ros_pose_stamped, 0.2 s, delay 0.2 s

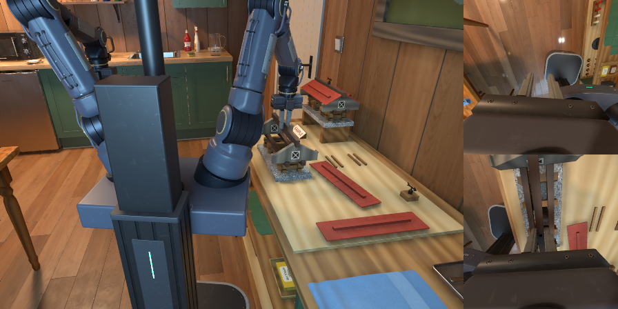R 377 -351 174, -1 3 -100, 25 -97 -3, 14. L 316 327 283, 0 0 -100, 0 -100 0, 29. Base. Camera -772 -266 610, 89 10 -44, 10 -99 -1
right_pose: {position: {x: 0.3765, y: -0.3513, z: 0.1735}, orientation: {x: -0.992, y: -0.128, z: 0.001, w: 0.014}}
right_gripper: {position: 0.0135}
left_pose: {position: {x: 0.3163, y: 0.3271, z: 0.2829}, orientation: {x: -1.000, y: 0.001, z: 0.000, w: 0.000}}
left_gripper: {position: 0.0290}
base: {forward: 0.0000, left: 0.0000, turn_left: 0.000}

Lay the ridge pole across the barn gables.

right_pose: {position: {x: 0.3765, y: -0.3504, z: 0.1669}, orientation: {x: -0.992, y: -0.128, z: 0.000, w: 0.001}}
right_gripper: {position: 0.0000}
left_pose: {position: {x: 0.3163, y: 0.3270, z: 0.2829}, orientation: {x: -1.000, y: 0.001, z: -0.001, w: 0.000}}
base: {forward: 0.0000, left: -0.0001, turn_left: 0.000}
